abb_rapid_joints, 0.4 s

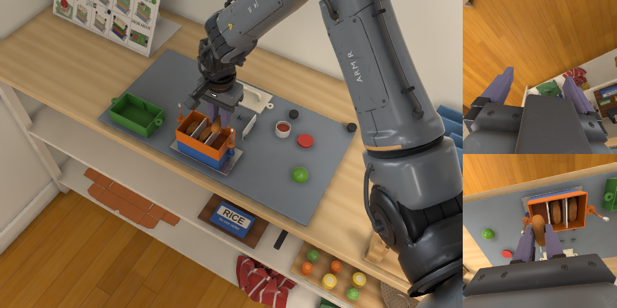R joints -9 134 -67 104 -8 29 -120, 167 -700 1023, 0 0 -100, 66 -75 0, 22. L joints 20 -6 -56 93 37 -113 21, 385 -75 891, 0 0 -100, 0 -100 0, 94. Torso joints 476. Base. Camera 360 -93 1794, -20 -53 -82, -95 32 2
T_ROB_R: MoveAbsJ [-9.4,134.1,-67.2,104.3,-8.4,29.1,-119.6], vmax, fine, tool0;
T_ROB_R: g_MoveTo 22.3;
T_ROB_L: MoveAbsJ [20.0,-5.6,-56.2,92.8,36.6,-112.8,20.9], vmax, fine, tool0;
T_ROB_L: g_MoveTo 94.0;
Set_torso [476.2];
Set_base [0.0,0.0,0.0];

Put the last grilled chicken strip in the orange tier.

T_ROB_R: MoveAbsJ [-11.7,128.5,-65.6,102.1,-8.6,25.4,-119.9], vmax, fine, tool0;
T_ROB_R: g_MoveTo 18.3;
T_ROB_L: MoveAbsJ [19.9,-5.7,-56.2,92.7,36.6,-112.8,20.8], vmax, fine, tool0;
